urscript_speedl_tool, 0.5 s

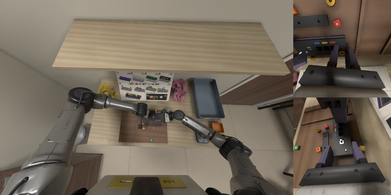R 88 790 139, -87 50 3, 3 0 100, 52. L -33 783 154, 0 100 0, -96 0 28, 23. Base. Head 0 69. Camera 832, 0 93 36, 100 0 0

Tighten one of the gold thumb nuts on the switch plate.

speedl(in_tool([0.000, 0.000, 0.000, 0.00, 0.00, 0.00]), a=5) # right
rq_move(136) # right
speedl(in_tool([0.000, 0.000, 0.000, 0.00, 0.00, -2.08]), a=5) # left
rq_move(194) # left
set_base([0.000, 0.000, 0.000])
set_head([0.00, 0.00])
